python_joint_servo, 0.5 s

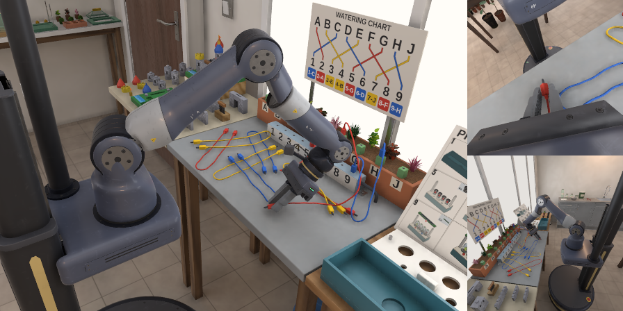R joints 21 64 70 -1 90 -2, 417 -141 846, -65 23 -72, 32 95 1, 17. Torso joints 518. Base. Camera -159 -787 1532, 48 70 -53, 83 -55 1
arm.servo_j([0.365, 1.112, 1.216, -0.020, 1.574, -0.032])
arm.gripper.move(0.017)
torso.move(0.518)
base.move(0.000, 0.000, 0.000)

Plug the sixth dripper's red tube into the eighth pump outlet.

arm.servo_j([0.338, 0.823, 1.339, 0.034, 1.325, -0.163])
arm.gripper.move(0.000)
